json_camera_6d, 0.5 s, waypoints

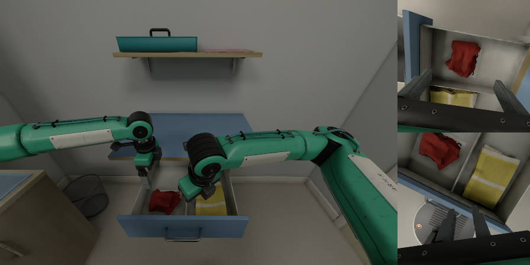R -4 199 437, -9 74 67, 80 -35 49, 29. L -177 153 537, 0 84 55, 1 -55 84, 110. Base. Head 0 33. Camera 1284, 0 -83 -55
{"right": {"position": [-0.004, 0.199, 0.437], "rotation": [-0.594, -0.578, 0.559, 0.799, -0.349, 0.489], "gripper": 0.029}, "left": {"position": [-0.177, 0.153, 0.537], "rotation": [-1.000, -0.005, 0.009, 0.011, -0.547, 0.837], "gripper": 0.110}, "base": [0.000, 0.000, 0.000], "head": [-0.001, 0.579]}

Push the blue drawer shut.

{"right": {"position": [-0.084, 0.271, 0.413], "rotation": [-0.363, -0.695, 0.621, 0.928, -0.210, 0.307], "gripper": 0.022}, "left": {"position": [-0.244, 0.111, 0.509], "rotation": [-1.000, -0.004, 0.009, 0.009, -0.545, 0.838], "gripper": 0.110}, "base": [0.000, 0.000, 0.000], "head": [-0.001, 0.580]}
